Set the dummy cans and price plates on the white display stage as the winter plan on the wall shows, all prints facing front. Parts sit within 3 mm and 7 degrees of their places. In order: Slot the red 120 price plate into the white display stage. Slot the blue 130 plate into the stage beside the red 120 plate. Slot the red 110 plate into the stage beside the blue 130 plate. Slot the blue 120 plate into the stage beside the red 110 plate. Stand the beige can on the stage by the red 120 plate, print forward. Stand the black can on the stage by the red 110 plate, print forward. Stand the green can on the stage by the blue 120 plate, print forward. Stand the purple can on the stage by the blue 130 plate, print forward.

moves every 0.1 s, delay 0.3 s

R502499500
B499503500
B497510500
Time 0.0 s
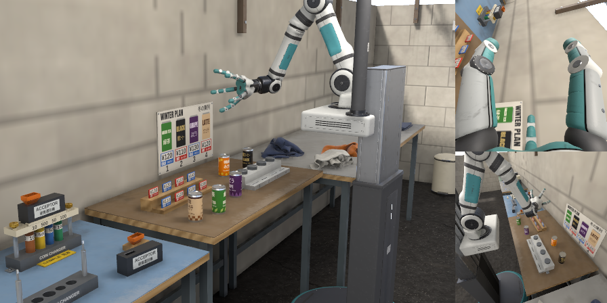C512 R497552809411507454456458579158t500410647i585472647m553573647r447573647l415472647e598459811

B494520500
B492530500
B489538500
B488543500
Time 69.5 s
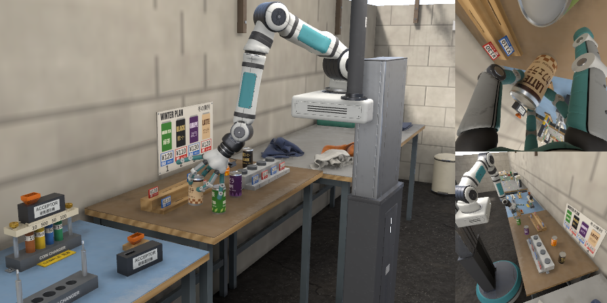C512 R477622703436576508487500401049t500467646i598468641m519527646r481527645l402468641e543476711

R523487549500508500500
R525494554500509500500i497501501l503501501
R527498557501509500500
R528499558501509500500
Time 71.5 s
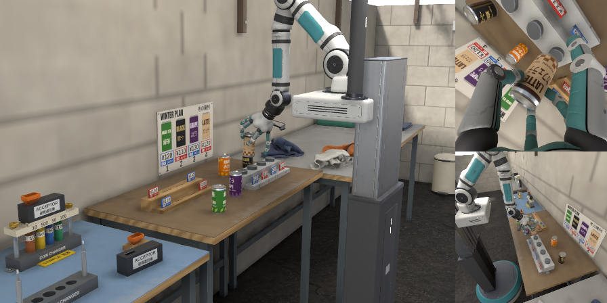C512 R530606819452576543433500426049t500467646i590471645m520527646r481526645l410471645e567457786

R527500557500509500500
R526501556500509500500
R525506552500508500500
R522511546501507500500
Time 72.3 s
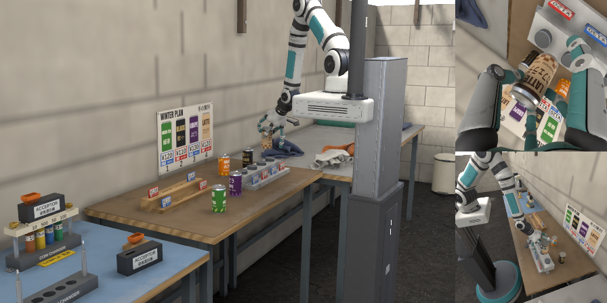C512 R552609869464577554417500445049t500467646i590471645m520526646r481526645l410471645e586464808

R502510502
R501505500
R501502499
hold
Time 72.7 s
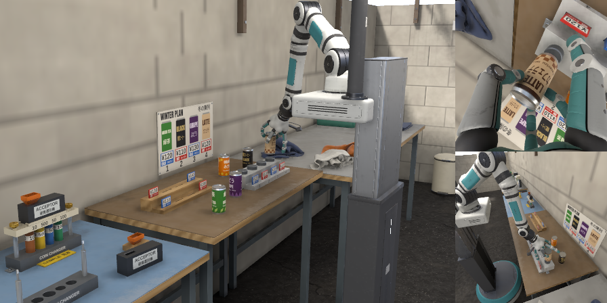C512 R556617878467576555414500449050t500467646i590471645m520526646r481526646l410471645e587472815

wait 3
R500499498
hold
R500499498
hold
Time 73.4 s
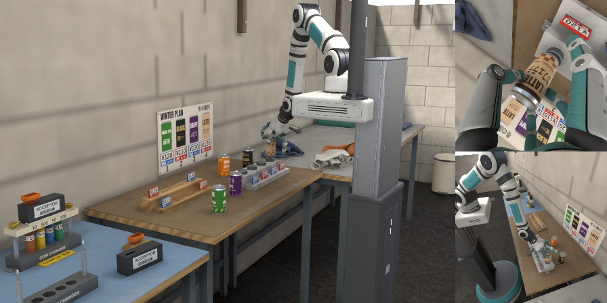C512 R556619878467576556414500450049t500467646i590471645m520526646r481526646l410471645e587473816

Rm496490496r502491497
hold
hold
R500501499499501500500
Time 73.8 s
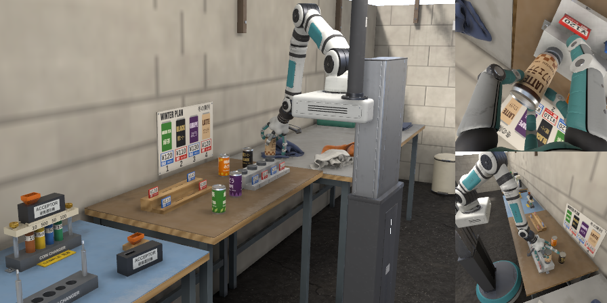C512 R556619877467576556414500450049t500467646i590471645m520526646r481526646l410471645e587473815

R500505498498502500500
R499508498498503500500
R499509498
R500510498
R501509499
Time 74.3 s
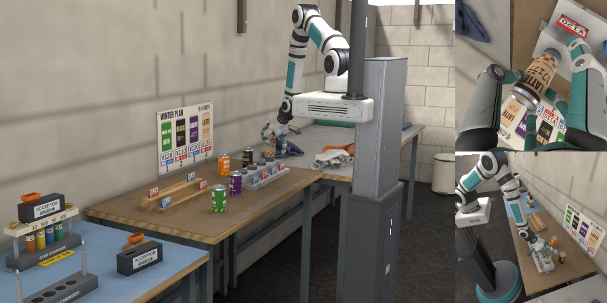C512 R556621877468577555413499451049t500467646i590471645m520526646r481526646l410471645e586474816

R501506499
R501503499
hold
hold
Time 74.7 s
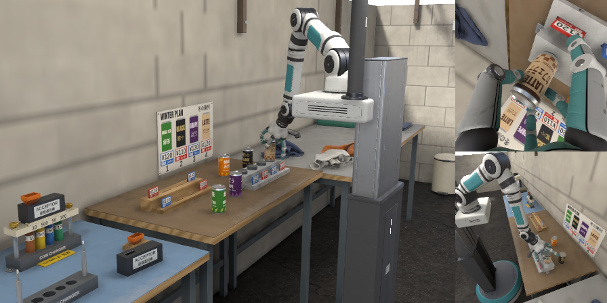C512 R556625877469578555412499452049t500467646i590471645m520526646r481526646l410471645e585478817

hold
R500500499t500507498m498495499r501496499
Rt500501500m500499500r500499500
Rt500499500m500501500r500501500
Rm501501500r499501500
R501499499t500499500
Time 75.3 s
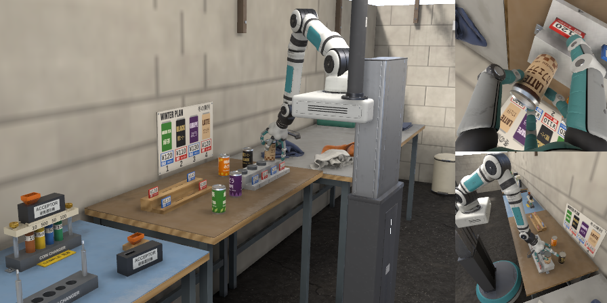C512 R556626877469578555412499452050t500467646i590471645m520526646r481526646l410471645e584479818

R501497499m501501500r499501500
R501494500t500495500i501500499m503504500r497504500l499500499
R501490500500501500500t500491500i511496494m505507500r495507500l489496494
R500483499t500489500i516495490m506509500r493509500l484495490
R498478498501502501500
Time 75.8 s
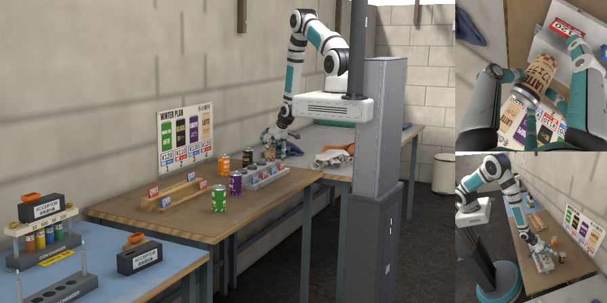C512 R556626877469578555412499452054t500464647i590471645m521528646r480528646l410471645e585479818

R496475498503507501500i511496492l489496492
R493476498505512501500t500499500i508498494m501502500l493498494
R487481499506516501500i506498496l494498496
R483488500505519501500i505498496l495499496
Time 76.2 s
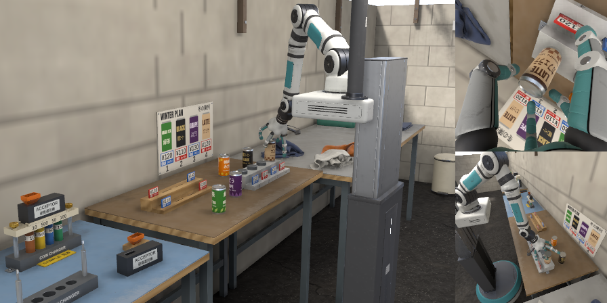C512 R555619877470577556411499454074t500454647i602467637m527536647r474536646l398467637e585473815

R480493503504520501500
R478498505502520501500l499500499
R476502506501519500500l498499498
R474504507500519500500l498499498
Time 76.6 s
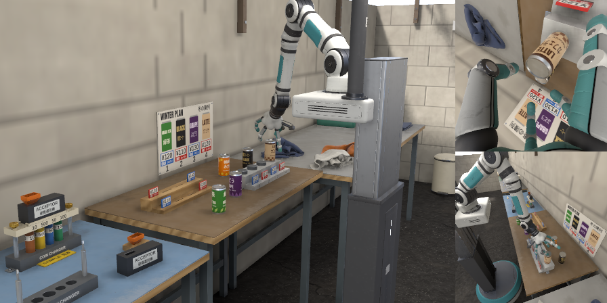C512 R550611877483572567403500475077t500453647i611464631m527537647r473538646l388464630e577469808

R472507510498518500500l496498496
R471510513497516500500l497499497
R473514514496513501500
R477518514496510501500
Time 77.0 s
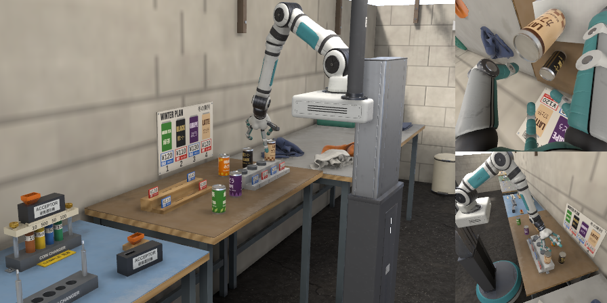C512 R540612880503571571400499504077t500453647i613463629m527537647r473538646l390464631e565474804

R485519512497506500500
R494517509498503500500
R499512506
R501507504
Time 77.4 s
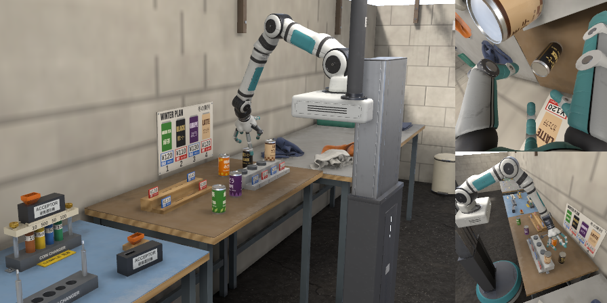C512 R528618886516574565403500524077t500453647i613463629m527537647r473538646l388464630e556486804

R502504501
hold
hold
hold
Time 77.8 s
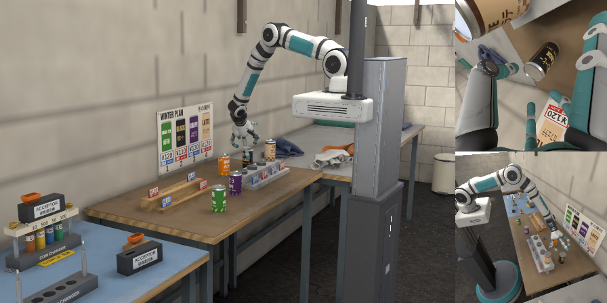C512 R526624889518576563404501527077t500453647i613463629m527537647r473538646l388464630e555494807

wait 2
R502499501
hold
R501499500
hold
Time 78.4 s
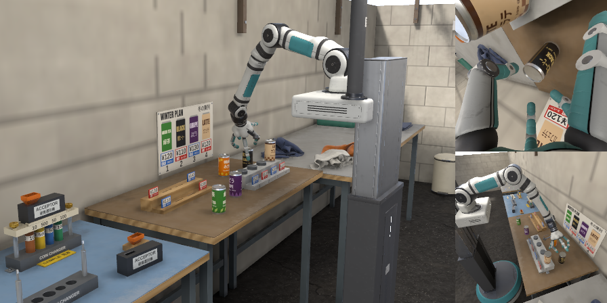C512 R526625889518576563404500527077t500453647i613463629m527537647r473538646l388464630e555494807

hold
R502503501
R502509504
R503516507
R504522509
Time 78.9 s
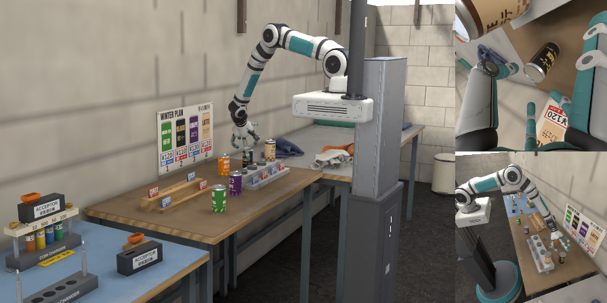C512 R526625890518576563404500527077t500453647i613463629m527537647r473538646l388464630e555494807

R505524508
R505523506
R503517504
R502510502
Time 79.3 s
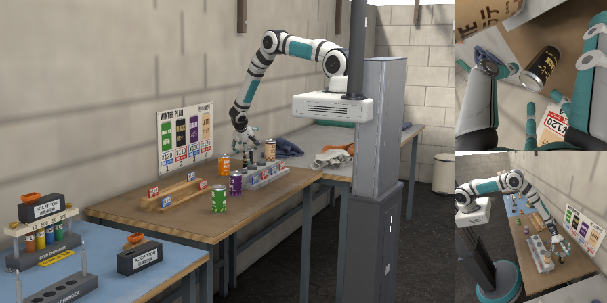C512 R527633893518576563404501527077t500453647i613463629m527537647r473538646l388464630e555501809

hold
hold
hold
hold
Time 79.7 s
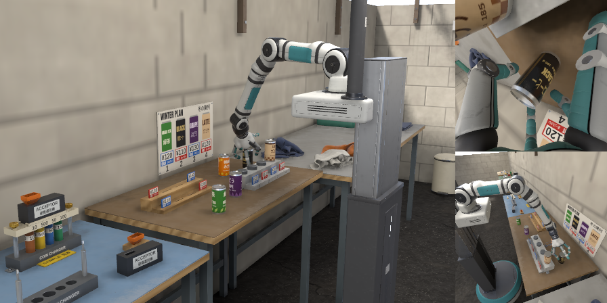C512 R528640895518576563404501527077t500453647i613463629m527537647r473538646l388464630e555508811

Rt500504500m498497500r502497500l499499499
Rt500505500m497496500r503496500
Rt500505500
Rt500505500m497496500r503496500l499500499
Rt500505500m497496500r503496500
Rt500505500m497496500r503496500
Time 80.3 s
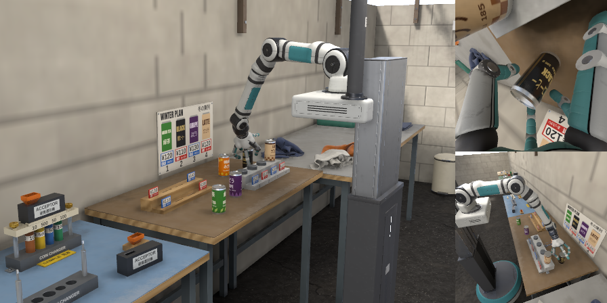C512 R528640895518576563404500527073t500456647i613463629m526536647r474536646l388463630e555509811

Rt500505500m497496500r503496500
Rt500505500m497496500r503496500
Rt500505500m497496500r503496500
Rt500505500m497496500r503496500
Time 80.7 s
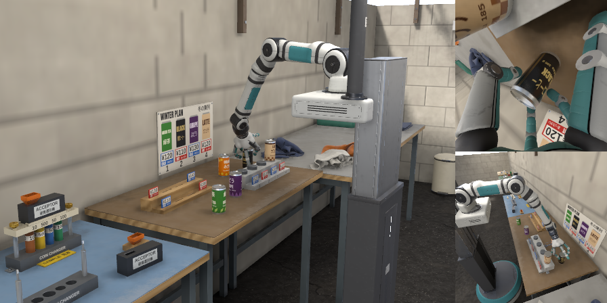C512 R528640895518576563404500527061t500462647i613463629m523531647r477531646l389464631e555509811

Rt500500499m500500499r503496500
Rt500503499m499498499r501499500
Rt500509497i498501502m496494498r503495498l500500499
Rt500514495i495502505m493490496r505493496l503501503
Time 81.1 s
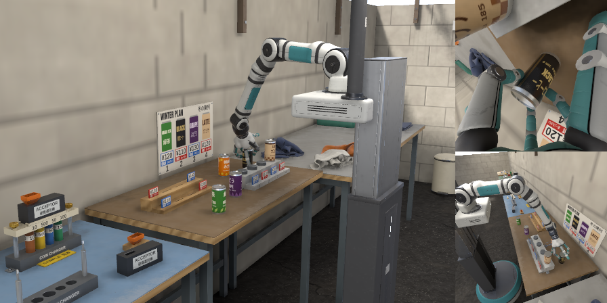C512 R528640895518576563404500527052t500466647i613463629m520528647r480527647l389464631e555509811

R501497500t500515494i493503506m493489496r506491495l506502505
R501493500i493502506r506490495l506502505
R501485498501499500500i494502505l506502505
R502476494501497500500i494502505r505491496l506502504
R502467487502492500500m494489496l504501503
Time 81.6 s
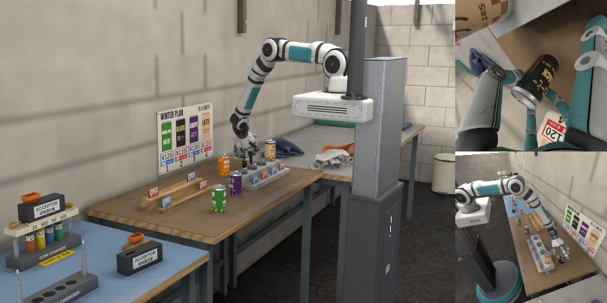C512 R528640895518576563404500527050t500468647i609465633m519528646r482526646l393465634e555508811

R503460482503487500500
R504460477504484500500
R505466473504482500500
R504473471503480500500
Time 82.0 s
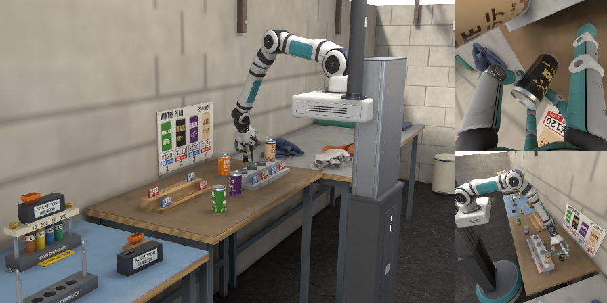C512 R528630892514574565402500521049t500468646i602467639m519528646r482526646l401468641e556498809

R504479471503479500500
R505484470502478500500
R505489469502477500500
R504491468501476500500
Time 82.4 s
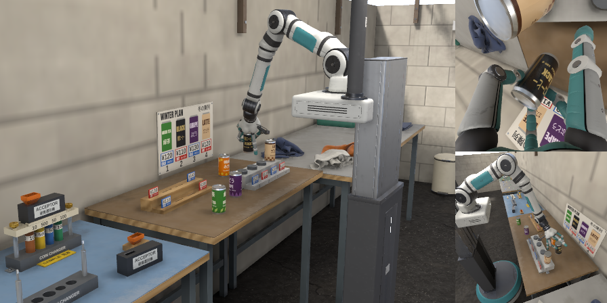C512 R529615881495571571400500494049t500468646i601467640m519528647r482526646l400467640e561478804

R504495466500474500500
R505499463499472500500
R505503461498470499500
R505506459498468497500
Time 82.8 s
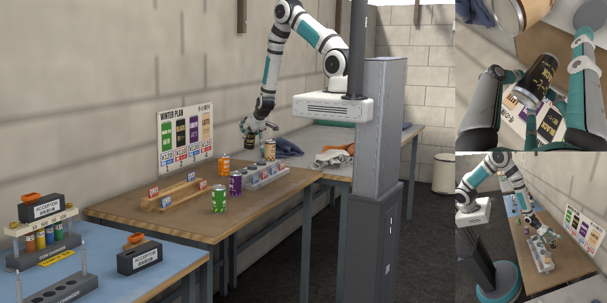C512 R530609867471569567408500460049t500468646i601467640m520528647r482526646l400467640e567469802

R505509460497469496500
R504513466497473497500i499500501m494488495
R503514475497480497500
R502514484498487498500
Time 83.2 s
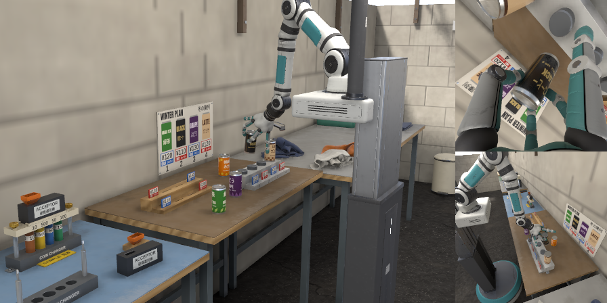C512 R531611850448571547434501425049t500468646i601467640m520528647r482526646l400467640e575466804

R501511491499492499500
R501507497
R501503500
hold
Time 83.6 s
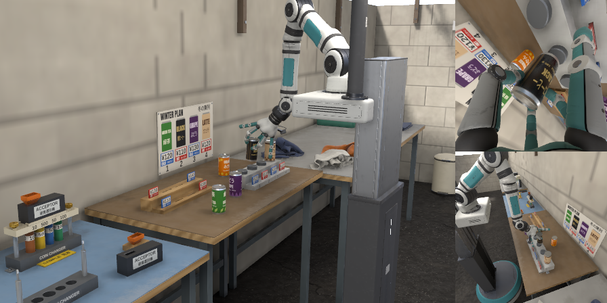C512 R532617837439575526460500408049t500468646i599468640m520527646r482526646l400467640e578469808

hold
hold
R501501500500500499500r504491497
R500503500500499497500
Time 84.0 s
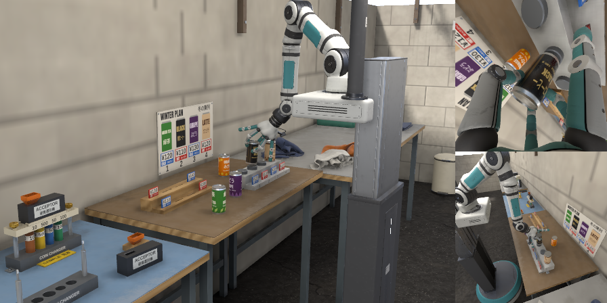C512 R532619837439575524463500407049t500468646i599468640m520527646r482526646l400467640e577471809

R500506499499499497500
R500509499499499497500
R500510500
R500510499500500499500
R501508499
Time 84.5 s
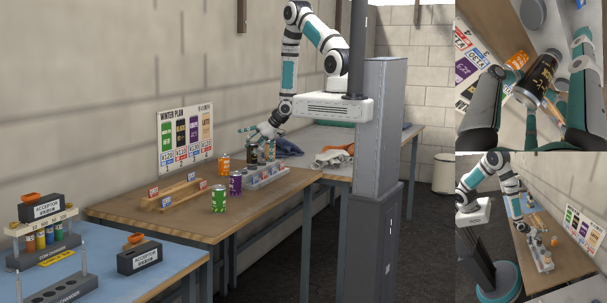C512 R532621836441578523464500407049t500468646i599468640m520527646r482526646l400467640e576471809

R501504500
hold
hold
hold
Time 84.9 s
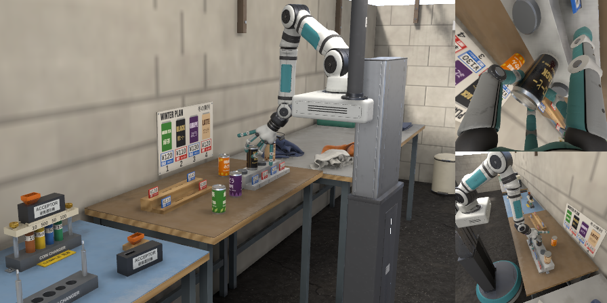C512 R532625836443579522464501407049t500468646i599468640m520527646r481526646l400467640e575475811

R501500499t500507498m497494498r502495499
Rt500500501m500499500r500499500
Rt500499500m500501500r500501500
Rm501501500r500501500
Rt500500499r500501500
R500498500t500499500m501501500r499501500
R500494500t500495500i501500499m504504500r497504500l499500499
R501490499t500490500i507498495m506507500r494507500l494498495
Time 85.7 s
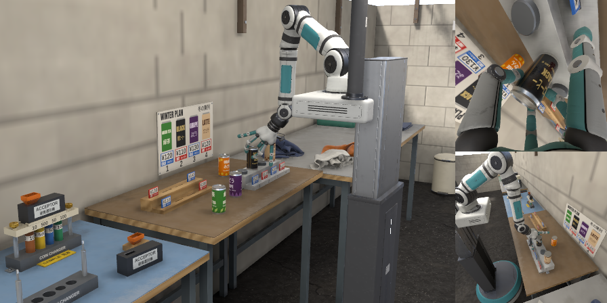C512 R532626836443579523464501407053t500466647i599468640m520529647r481528646l400467640e575475811

R501484497t500489500i510497492m507508500r493509500l495498496
R499479495500499500500l488496490
R497477488i507498494m502503500
R494477479500498500500i507498494r498502500l492498493
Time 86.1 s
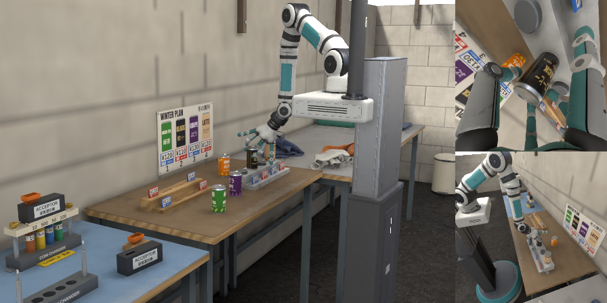C512 R532623836443579522464501407065t500459647i602467638m524533647r477532646l400467640e575474810

R489482467500497500500
R485489457500497500500
R481496449500496501500l496499496
R478500443500495501500
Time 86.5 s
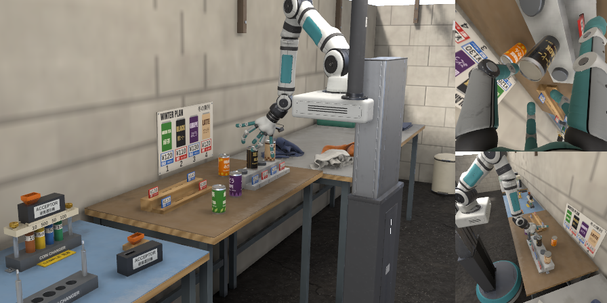C512 R530613829442579521466501406077t500453647i610464632m527537647r473537646l393465635e576465803

R477502441500495501500
R477502441500495501500
R478502441499495500500
R480502441499496500500
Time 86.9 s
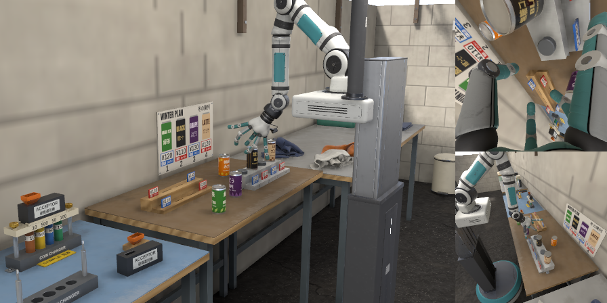C512 R521612806441579518472501404077t500453647i612464630m527538647r473538646l394466635e566461792

R483502440500496501500
R486501439500495501500
R490501438499495501500
R494502438499495501500
